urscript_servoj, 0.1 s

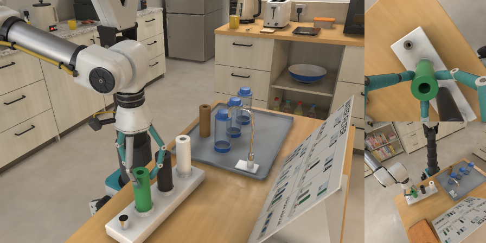R joints 64 75 -85 91 -98 70 83, 449 -436 140, 0 0 -100, -42 91 0, 37, tips 0 -26 198, 21 12 199, -22 12 199. Torso joints 486. Base. Camera 864 -853 609, -50 72 -48, 83 55 -3
servoj([1.1166, 1.3017, -1.4822, 1.5961, -1.7109, 1.2249, 1.4482])
rq_move(201)
set_thumb([0.000, -0.026, 0.198])
set_index([0.021, 0.012, 0.199])
set_middle([-0.022, 0.012, 0.199])
set_torso([0.486])
set_base([0.000, 0.000, 0.0000])

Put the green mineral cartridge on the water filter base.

servoj([1.1145, 1.2998, -1.4830, 1.5927, -1.7118, 1.2224, 1.4470])
rq_move(221)
set_thumb([0.000, -0.027, 0.198])
set_index([0.021, 0.012, 0.200])
set_middle([-0.022, 0.012, 0.200])
set_base([0.000, 0.000, 0.0002])
